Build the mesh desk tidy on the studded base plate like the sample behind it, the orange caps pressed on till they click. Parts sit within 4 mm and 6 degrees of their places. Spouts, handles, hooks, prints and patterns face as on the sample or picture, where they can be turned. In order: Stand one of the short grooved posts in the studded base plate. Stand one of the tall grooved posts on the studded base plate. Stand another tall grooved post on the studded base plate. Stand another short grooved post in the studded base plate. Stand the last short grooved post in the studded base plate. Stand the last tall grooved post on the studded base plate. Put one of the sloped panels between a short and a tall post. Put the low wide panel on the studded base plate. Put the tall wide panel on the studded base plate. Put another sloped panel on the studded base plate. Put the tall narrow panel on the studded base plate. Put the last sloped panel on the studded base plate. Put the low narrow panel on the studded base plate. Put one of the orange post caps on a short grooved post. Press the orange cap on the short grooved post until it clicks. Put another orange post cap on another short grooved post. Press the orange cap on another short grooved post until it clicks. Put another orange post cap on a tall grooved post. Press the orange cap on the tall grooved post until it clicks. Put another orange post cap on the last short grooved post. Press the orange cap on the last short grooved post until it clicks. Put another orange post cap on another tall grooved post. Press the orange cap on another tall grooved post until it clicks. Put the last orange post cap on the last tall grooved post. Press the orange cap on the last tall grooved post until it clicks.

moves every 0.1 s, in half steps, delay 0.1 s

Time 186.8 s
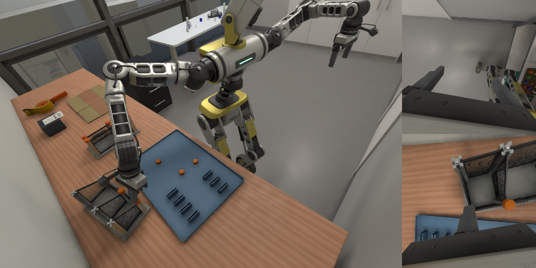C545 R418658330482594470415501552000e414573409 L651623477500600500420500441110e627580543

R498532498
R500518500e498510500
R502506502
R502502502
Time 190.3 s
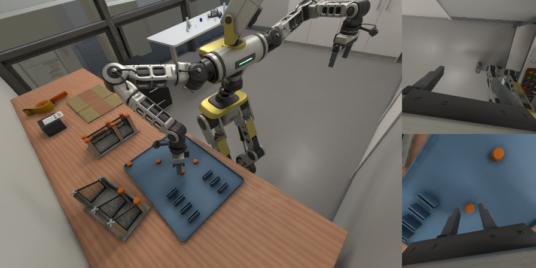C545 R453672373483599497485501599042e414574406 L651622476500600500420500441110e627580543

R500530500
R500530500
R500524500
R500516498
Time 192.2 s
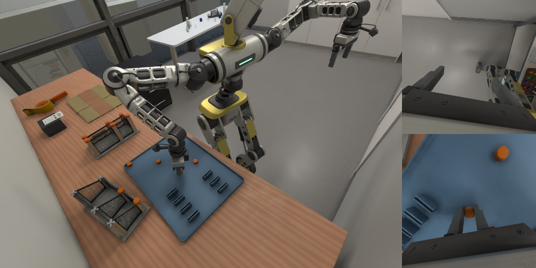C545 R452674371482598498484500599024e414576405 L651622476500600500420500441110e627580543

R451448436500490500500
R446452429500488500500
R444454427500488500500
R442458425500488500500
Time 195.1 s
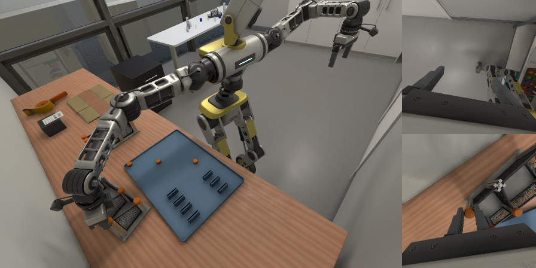C545 R404649309485598491452500588024e423591385 L651622476500600500420500441110e627580543

R500508500
hold
hold
R500502500
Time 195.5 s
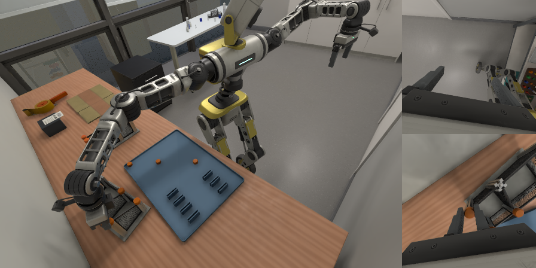C545 R404650309485598491452500588024e423591385 L651622476500600500420500441110e627580543

R500498500500498500514
hold
R500498500500500500500
hold
R500498498
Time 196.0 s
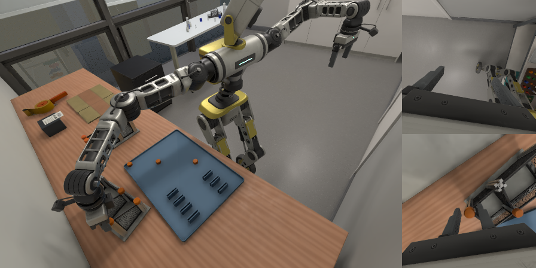C545 R404650309485598491452500588038e423591385 L651622476500600500420500441110e627580543

R500488500
R500478500
R498476500
R498484498
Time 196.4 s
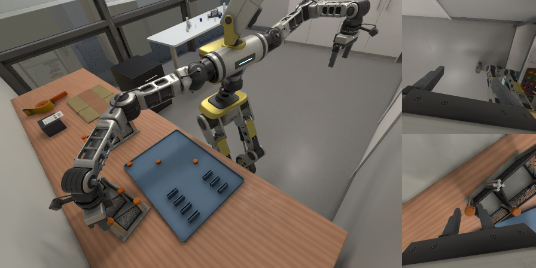C545 R404647309485598491452500588038e422591385 L651622476500600500420500441110e627580543

hold
R500500500
hold
R500500500500500500462
hold
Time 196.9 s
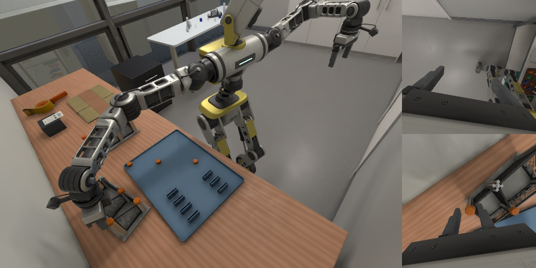C545 R404646309485598491452500588038e423591385 L651622476500600500420500441110e627580543

hold
hold
R500504500
R500508500
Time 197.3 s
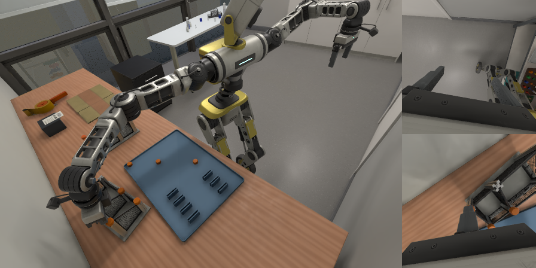C545 R404645309485598491452500588000e423591385 L651622476500600500420500441110e627580543

R500512500
R500512500
hold
R500504500
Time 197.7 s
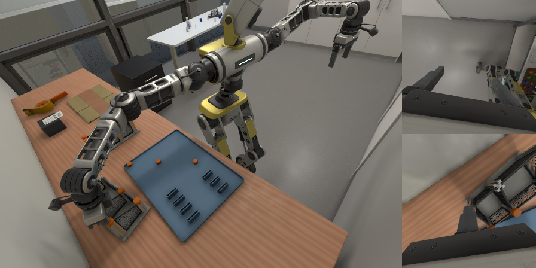C545 R404647309485598491452500588000e423591385 L651622476500600500420500441110e627580543

R500504500
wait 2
R498516500
R498526498
R498530498
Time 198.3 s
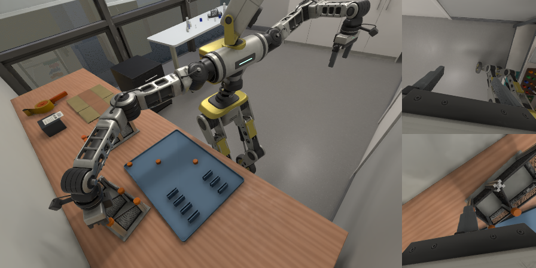C545 R404648309485598491452501588000e423591385 L651622476500600500420500441110e627580543

R498532498
R498534498
R498530498
R500518498
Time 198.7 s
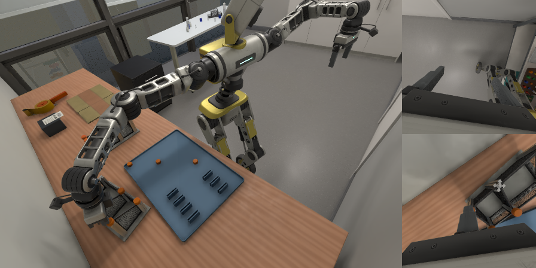C545 R404648309485598490452502588000e423591385 L651623477500600500420500441110e627580543

R500504498
R500502498
hold
hold
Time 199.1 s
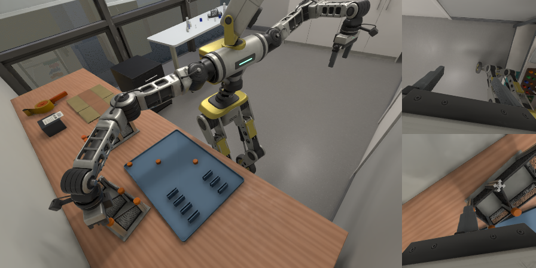C545 R404648309485598491452500588000e423591385 L651622476500600500420500441110e627580543

hold
R500496500
R500490500500500500540
R500474500500500500540
R500464504500502500540
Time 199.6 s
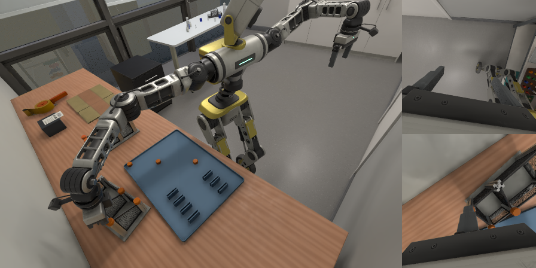C545 R404646309485598491452500588012e423591385 L651622476500600500420500441110e627580543

R504468524500506502515
R512482549498512504500e467460553
R515498576498518504500
R520510592498522504500
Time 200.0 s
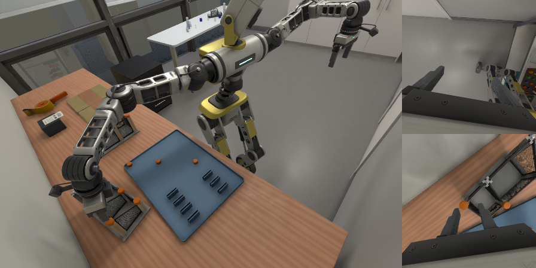C545 R405641316482598491457500590042e419586391 L651622476500600500420500441110e627580543

R523518602500524504500
R525522607500526504500
R525526609499528506500e487462575
R525528607499526506500
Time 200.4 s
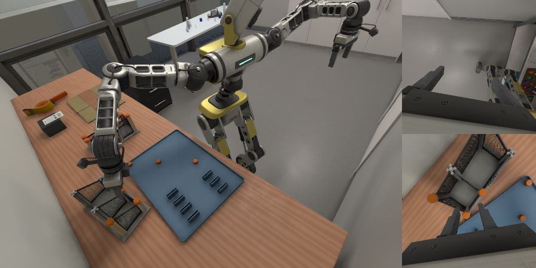C545 R410645338477597494475500597042e414574408 L651622476500600500420500441110e627580543

R525530605499526506500
R523532604499526506500
R523536604499526506500
R523538602500524504500e504482545
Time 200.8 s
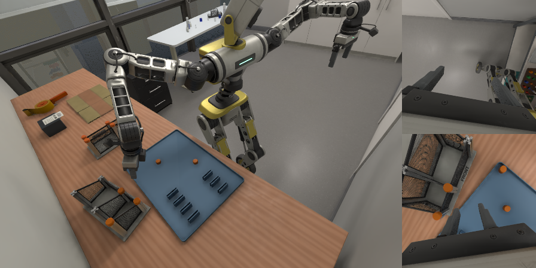C545 R415651360471596498494501600042e413567422 L651622476500600500420500441110e627580543

R523542600502524504500e503488536
R521546598502524504500e504494526
R519550586501522506500
R516548570502518504500
